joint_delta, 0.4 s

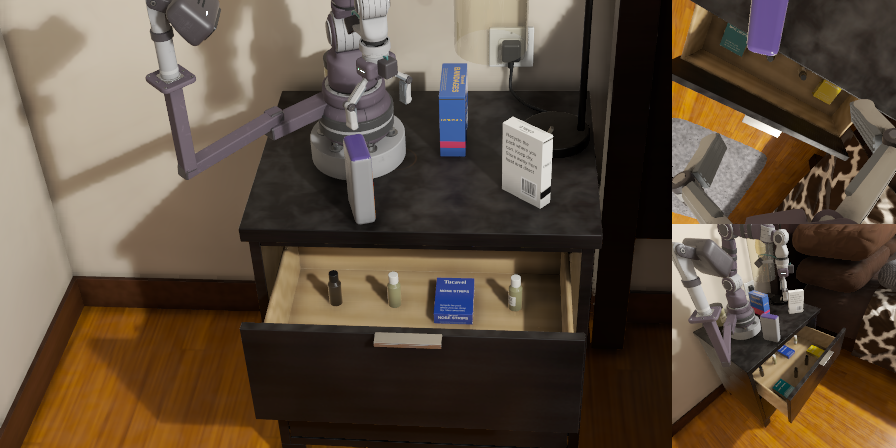R joints 26 6 -1 98 0 76 -27, 208 -106 475, 0 0 -100, 0 100 0, 92. Camera 1364 -988 1397, -66 44 -61, 61 79 -8

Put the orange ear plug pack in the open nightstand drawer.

R527434481695518396623477
